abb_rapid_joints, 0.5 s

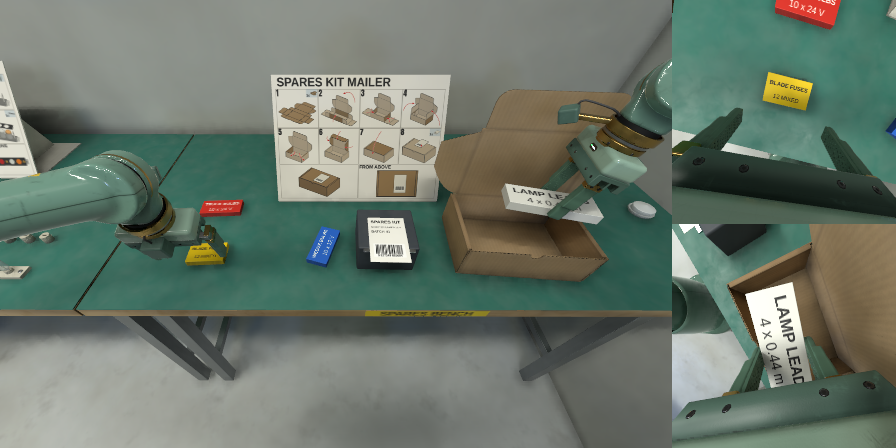R joints 98 61 -83 79 134 -107 -23, 552 -395 960, 4 22 -97, 97 -25 -2, 54. L joints 92 60 -92 116 96 -92 90, 498 280 878, 25 2 -97, 7 -100 -1, 110. Torso joints 265. Base. Head 0 47. Camera 176 0 1300, 68 0 -73, 0 -100 0
T_ROB_R: MoveAbsJ [98.2,61.4,-82.7,79.5,133.6,-107.4,-22.9], vmax, fine, tool0;
T_ROB_R: g_MoveTo 54.3;
T_ROB_L: MoveAbsJ [92.2,60.3,-92.1,116.5,95.9,-91.5,89.9], vmax, fine, tool0;
T_ROB_L: g_MoveTo 110.0;
Set_torso [265.5];
Set_base [0.0,0.0,0.0];
Set_head [0.1,46.9];

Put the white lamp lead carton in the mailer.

T_ROB_R: MoveAbsJ [96.6,59.7,-84.4,76.9,133.2,-105.6,-34.6], vmax, fine, tool0;
T_ROB_R: g_MoveTo 44.5;
T_ROB_L: MoveAbsJ [90.5,60.1,-92.4,115.9,93.6,-89.8,89.4], vmax, fine, tool0;
Set_head [0.0,47.0];
